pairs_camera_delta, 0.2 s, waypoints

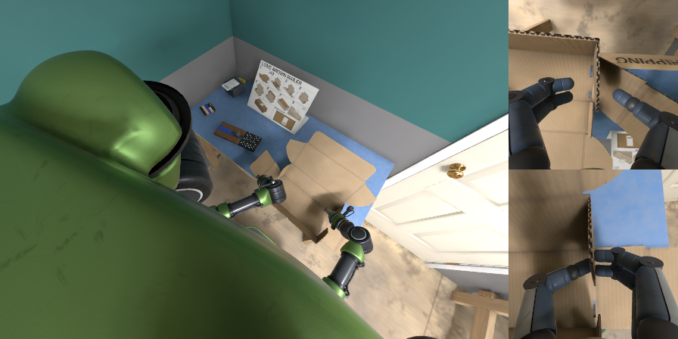R 412 232 864, 31 5 95, 76 58 -28, 0, tips 0 -7 127, 12 8 130, -12 7 129. L 81 91 905, 21 21 95, -73 -62 30, 52, tips 0 35 132, 12 -33 132, -12 -35 135. Base. Camera 1778, 0 -44 -90

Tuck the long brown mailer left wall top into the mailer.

R: position x=-2 y=+5 z=+8 rotation rx=-0.4 ry=-0.5 rz=-0.1 thumb thumb_x=+0 thumb_y=+12 thumb_z=-8 index index_x=+0 index_y=-12 index_z=-6 middle middle_x=+0 middle_y=-11 middle_z=-6 | L: position x=+0 y=+0 z=+1 grip=-9 thumb thumb_x=+0 thumb_y=-5 thumb_z=-3 index index_x=+0 index_y=+5 index_z=-2 middle middle_x=+0 middle_y=+5 middle_z=-5 | base forward=+0 left=+0 turn_left=+0.0
